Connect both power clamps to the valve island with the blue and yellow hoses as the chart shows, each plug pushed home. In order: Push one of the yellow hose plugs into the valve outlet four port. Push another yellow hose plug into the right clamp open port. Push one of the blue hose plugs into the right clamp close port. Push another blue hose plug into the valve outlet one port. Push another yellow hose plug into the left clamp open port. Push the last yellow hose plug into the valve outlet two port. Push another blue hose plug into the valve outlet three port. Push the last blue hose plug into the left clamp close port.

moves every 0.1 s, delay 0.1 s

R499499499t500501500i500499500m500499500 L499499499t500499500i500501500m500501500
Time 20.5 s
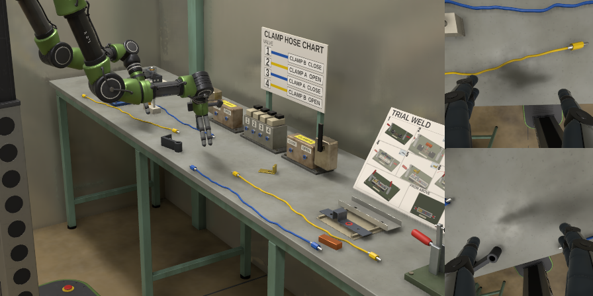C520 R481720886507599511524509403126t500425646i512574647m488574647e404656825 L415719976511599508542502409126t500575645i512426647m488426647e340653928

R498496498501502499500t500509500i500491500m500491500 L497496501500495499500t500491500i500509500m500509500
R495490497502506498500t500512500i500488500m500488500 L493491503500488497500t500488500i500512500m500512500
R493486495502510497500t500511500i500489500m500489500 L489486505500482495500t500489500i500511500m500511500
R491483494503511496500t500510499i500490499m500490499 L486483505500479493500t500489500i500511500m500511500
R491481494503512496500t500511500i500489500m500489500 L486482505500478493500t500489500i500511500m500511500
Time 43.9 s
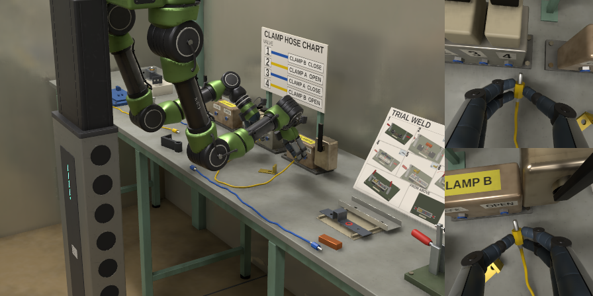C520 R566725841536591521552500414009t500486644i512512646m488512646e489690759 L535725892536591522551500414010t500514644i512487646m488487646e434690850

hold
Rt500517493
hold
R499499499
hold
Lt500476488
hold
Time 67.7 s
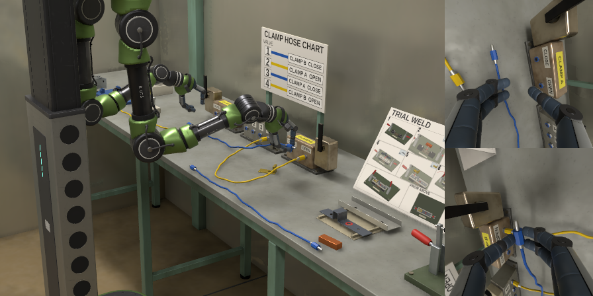C520 R557712834542586527427550453010t500487644i512513646m488514646e440694789 L473714961539584538585451519029t500524645i512477646m488477647e374694879

hold
L497505505495498505500
L493512513489495509500
L490517520485493513500
L489519522483492514500
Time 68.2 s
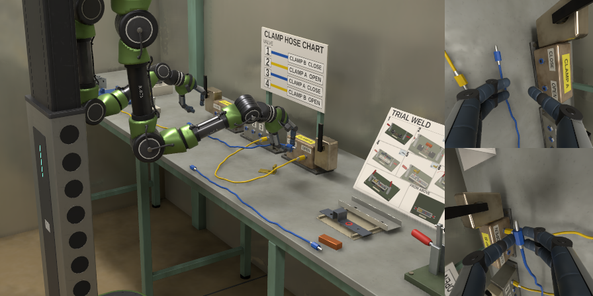C520 R557712834542586527427550454010t500487644i512513646m488514646e440694789 L472716963533588533587458524029t500524645i512478646m488477647e377694881

L489519522482492515500
L489519521482492515500
L489519521483492515500
L490520520483492514500
L491523518486493512500
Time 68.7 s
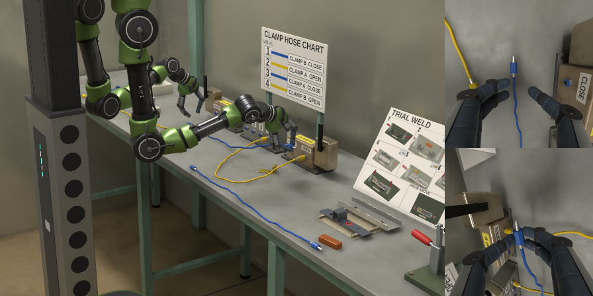C520 R557712834542586527427550453010t500487644i512513646m488514646e440694789 L468724971513598514590482540029t500524645i512478646m488477647e388693894

L492525514489495509500
L494526509494497506500
Rm500482491 L496525505
L498521502
L499516500
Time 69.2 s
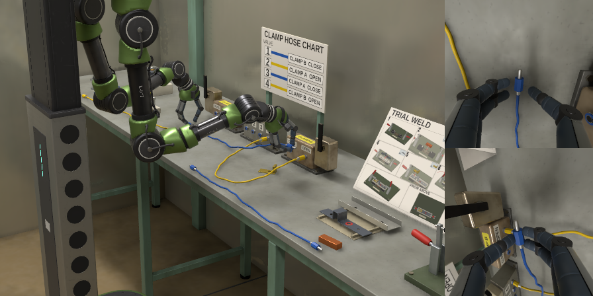C520 R557712834542586527427550453010t500487644i512513646m488514646e440694789 L465736976500600500588500548029t500524645i512478646m488477647e394691902

L499510500
hold
hold
hold
Lt500496500i500503500m500504500
Li500504500m500505500
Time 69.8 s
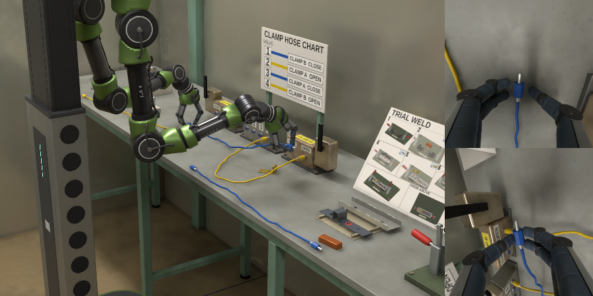C520 R557712834542586527427550453010t500486644i512513646m488514646e440694789 L465739976500600500588500548029t500524645i512478646m488477646e394691902

Lt500496500
Lt500496500i500504500m500505500
Lt500496500i500504500m500505500
Lt500496500i500504500m500505500
Lt500496500i500504500m500505500
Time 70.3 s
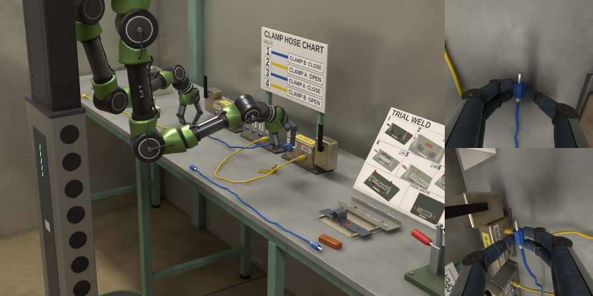C520 R557712834542586527427550453010t500486644i512513646m488514646e440694789 L465739977500600500588500548018t500518645i512483646m488484646e394691902

R498498500500499500500 L499498499t500498500i500504500m500502500
R494495502498495499500 L499488498t500499500i500499500m500501500
R489490505495489497500 L501474496t500489495i500507497m500509496
R485486507493485496500 L504458488500501500500t500478489i500516493m500518492
R482484508492483496500 L507450480501504500500t500471483i500523489m500524488
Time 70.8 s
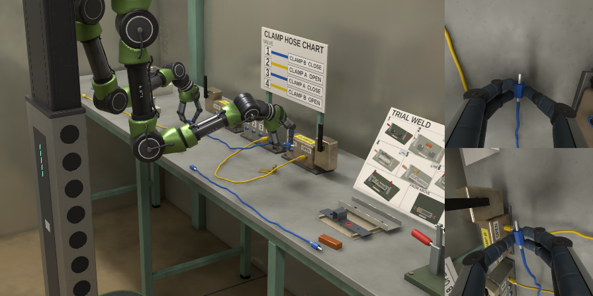C520 R555710835542587527431550447010t500486644i512513646m488514646e440694789 L465734976500600500588500548012t500515645i512485646m488486646e394691902

R482484508492482496500 L509452473503510499500
R482484509492482496500 L511458470505516498500t500474485
R482485510492481496500 L511464467506521498500t500475486i500523489m500524488
R482485511491481496500 L512469466506523498500
R482487512491481496500 L512472465507523498500
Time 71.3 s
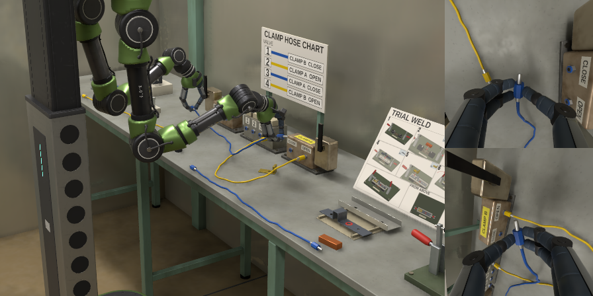C520 R548704839540587527451546426010t500486644i512513646m488514646e439694789 L470716965502600506595496530010t500513643i512486646m488486646e394691899

R482488514492482496500 L513473464507523498500
R483491516492482496500 L513474463507523498500
R485494518492482496500 L513475462507523498500
R488500520492482496500 L514476461506523498500
R492505520492482496500 L515478462506523498500
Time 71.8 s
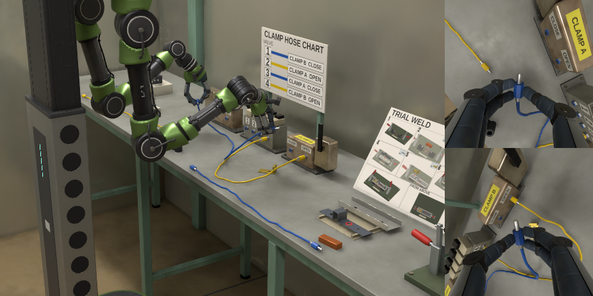C520 R542700846539588526475538411010t500486644i512513646m488514646e441694790 L475706950509598515600492497010t500513643i512486646m488486646e393692895

R496511520492481496500 L517481462506524498500
R500514518492481496500 L520485462507524498500
R504517517492481496500 L524491463507523498500
R506518515492482496500t500517493i500482492 L528498466507523498500
R507518513491482495500 L531507471507523498500
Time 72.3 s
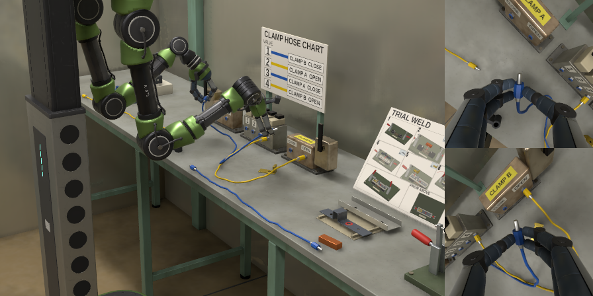C520 R541705853537589526502527404010t500486645i512513646m488514646e446694792 L484699935517596521593491464010t500513643i512486646m488486646e394692892

R508519512491482495500 L533516477507523498500
R508519512492482496500 L532523483506523498500
R508519511492482496500 L531528489506524498500
R509519511492482496500 L529532494507524498500
R509520510491482496500 L529534498507523497500t500475488m500525488
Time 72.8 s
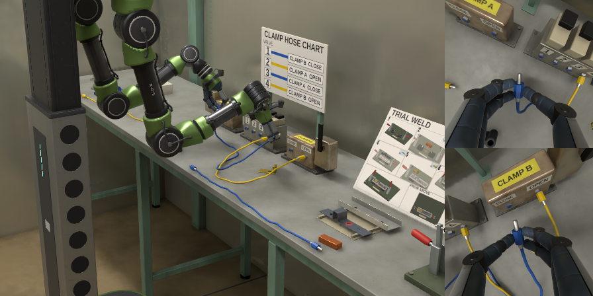C520 R545714858536590524528514405010t500486645i512512646m488513645e453692795 L498707927526594523575495434010t500513643i512486646m488486646e398692892

R510519510491482496500 L528535500507523497500
R509519510492482496500 L526534500506521497500
R509519510494486497500 L524531500504515498500
R508517509496491498500 L520526500
R505512506498495499500 L513517500
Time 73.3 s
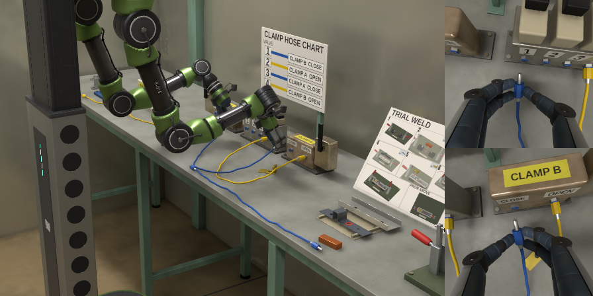C520 R549722863536591522550502413010t500486645i512512646m488513645e461690799 L509722927536591522554499416010t500514644i512486646m488487646e403690894

hold
L501502500
hold
hold
Rt500519492
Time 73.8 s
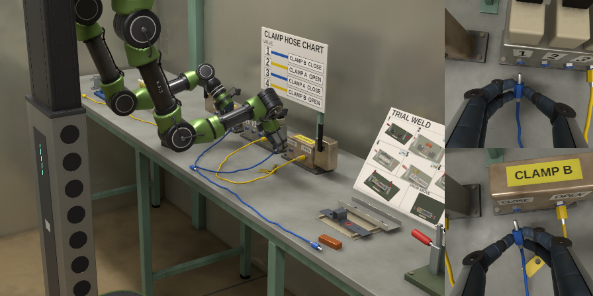C520 R550725864535591522553500415010t500486645i512512646m488513645e463689801 L512725927536591522553500415010t500514644i512486646m488487646e405689894

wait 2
R500501501496502506500 L500501501497501506500
R502503501493503512500 L502503501493501512500
R504505502490504517500 L504505503490501517500
R505506503489504519500 L505506503489501519500
R505505503489504519500 L505506503488501520500
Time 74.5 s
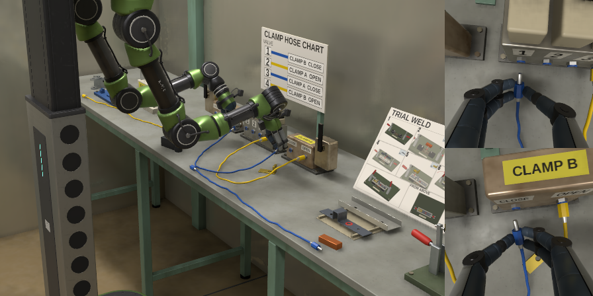C520 R551726864526595516550501414010t500486645i512512646m488513645e468687803 L513726927527595516552500415010t500514644i512486646m488487646e411687897

R504504503489505519500t500520491i500482492 L505504503489501519500
R505503504491504515500t500519491i500483492 L506503505491501516500
R507502505493503511500 L507502506493501512500
R508501505t500519492m500484493 L508500506
R509500506498501503500 L508499506498500503500
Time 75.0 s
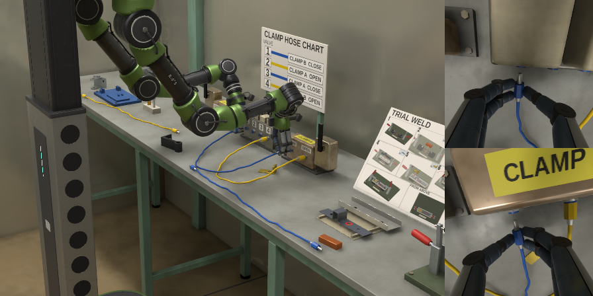C520 R553729865503600501545500411010t500486645i512512646m488513645e482679811 L515729929502600502551501414010t500514644i512486646m488487646e426677905

R508499505 L507499505
R506498504 L506499504
R504499503
L502499502
R501499501t500522489i500481491m500481491
